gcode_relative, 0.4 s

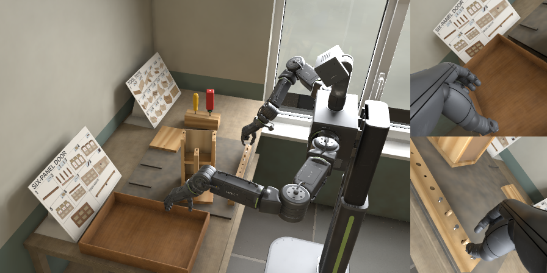R 410 -169 901, 0 -1 -100, 91 42 0, 11, tips 13 23 104, 13 55 105, 5 37 62, -8 34 56, -18 33 50. L 538 482 1050, -1 -1 -100, -100 0 1, 61, tips 12 -2 105, 18 -76 105, 3 -76 105, -11 -77 102, -23 -78 91. Base. Camera 168 1482 2134, 22 -78 -58, -96 -28 2

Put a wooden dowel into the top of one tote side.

T1 G91 G1 X0.1 Y-0.3 Z-9.6 A0.0 B0.0 C0.0 S10.9
T2 G91 G1 X0.0 Y0.0 Z0.0 A0.0 B0.0 C0.0 S61.6
